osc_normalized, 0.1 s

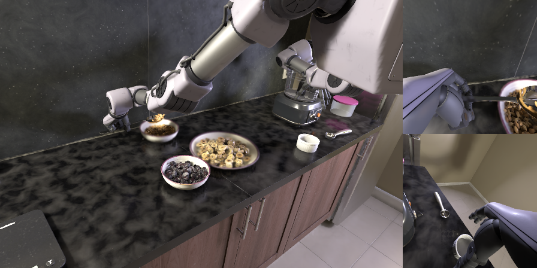R 557 -268 199, 9 1 -100, -62 -78 -6, 96, tips 15 -12 123, 26 105 124, 5 106 125, -16 106 122, -40 102 103. L 599 512 57, 21 -35 -91, -74 -66 9, 0, tips 14 -42 107, 21 -48 109, 5 -45 64, -12 -43 56, -28 -40 52. Base. Camera -398 456 593, 85 -22 -48, -21 -97 8

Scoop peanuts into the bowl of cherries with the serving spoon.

[0.000, 0.000, 0.000, 0.000, 0.000, 0.000, -1.00, 0.000, 0.000, 0.000, 0.000, 0.000, 0.000, 0.000, 0.000, 0.000, 0.000, 0.000, 0.000, 0.000, 0.000, 0.000, -0.003, 0.008, 0.003, 0.017, 0.005, 0.000, 1.00, 0.000, 0.000, 0.000, 0.000, 0.000, 0.000, 0.000, 0.000, 0.000, 0.000, 0.000, 0.000, 0.000, 0.000, 0.000, 0.000, 0.000, 0.000]
